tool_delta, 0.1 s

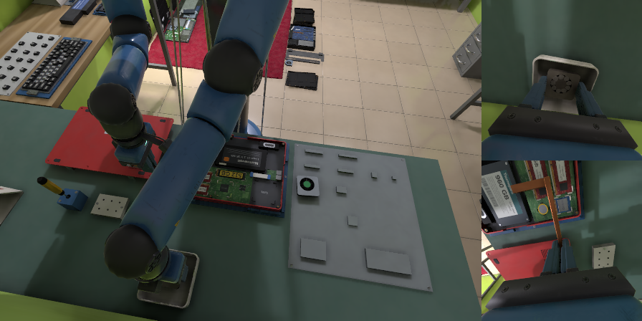R -226 567 324, 0 100 0, -15 0 -99, 7. L -148 603 77, 0 100 0, 99 0 -17, 57. Base. Camera 633, 1 86 52, 100 -2 0

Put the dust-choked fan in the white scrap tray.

R500500500500500500493 L500500510500500500490 B500500500
